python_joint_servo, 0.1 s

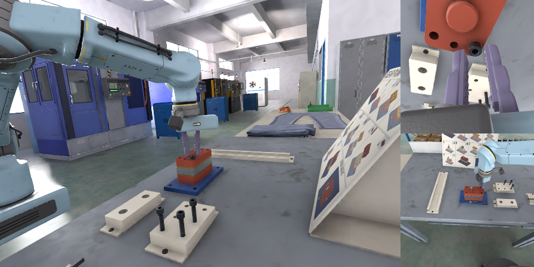R joints -74 -59 -108 90 -84 89 -80, 275 -513 101, 0 0 -100, 49 -87 0, 17. Torso joints 500. Camera -171 -785 237, 87 46 -18, 45 -89 -8
arm.servo_j([-1.299, -1.034, -1.879, 1.575, -1.472, 1.558, -1.403])
arm.gripper.move(0.017)
torso.move(0.500)

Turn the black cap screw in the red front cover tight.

arm.servo_j([-1.294, -1.041, -1.876, 1.574, -1.481, 1.560, -1.819])
